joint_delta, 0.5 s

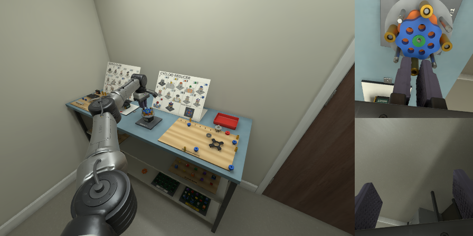R joints -8 112 26 114 -63 96 -148, 377 -427 292, 0 0 -100, 0 -100 0, 94. L joints 90 113 -83 46 85 -95 -102, 25 902 126, 0 0 -100, -58 -81 0, 12. Torso joints 293. Base. Head 84 35. Camera 169 88 580, 9 82 -57, 99 -10 0

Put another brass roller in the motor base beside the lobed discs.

R500500500499500500499500 L521503459503510521502515 B500500500
